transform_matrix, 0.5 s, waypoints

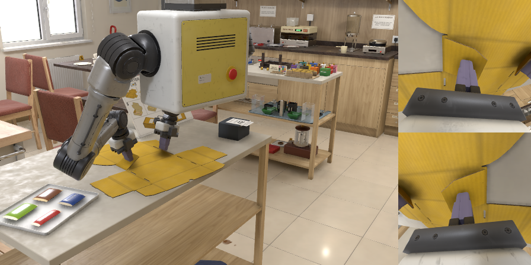R 391 -174 40, 0 29 -96, 1 -96 -29, 0. L 390 5 41, 1 -29 -96, 1 -96 29, 0. Base. Camera -936 857 665, 69 -65 -32, -68 -73 0
right matrix: 1.000 0.013 -0.004 0.391 0.014 -0.958 0.285 -0.174 0.000 -0.285 -0.958 0.040; gripper: 0.000
left matrix: 1.000 0.013 0.006 0.390 0.014 -0.958 -0.288 0.005 0.002 0.288 -0.958 0.041; gripper: 0.000
base: 0.000 0.000 0.000

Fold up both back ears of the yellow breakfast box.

right matrix: 1.000 0.013 -0.004 0.392 0.013 -0.990 0.142 -0.164 -0.002 -0.142 -0.990 0.021; gripper: 0.001
left matrix: 1.000 0.012 0.007 0.391 0.013 -0.990 -0.141 -0.006 0.006 0.141 -0.990 0.022
